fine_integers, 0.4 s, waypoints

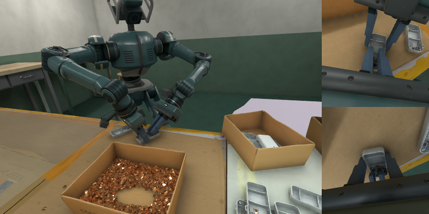R 552 -159 16, -2 33 -94, -99 -16 -4, 40. L 551 -120 32, 12 -79 -60, -99 -16 1, 10. Camera 1033 -291 362, -83 37 -42, 43 90 -7
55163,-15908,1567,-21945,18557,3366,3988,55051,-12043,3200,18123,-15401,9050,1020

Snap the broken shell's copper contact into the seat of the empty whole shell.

54346,-16172,-668,-22249,18681,3469,101,55231,-12130,3000,18175,-15332,8974,1020
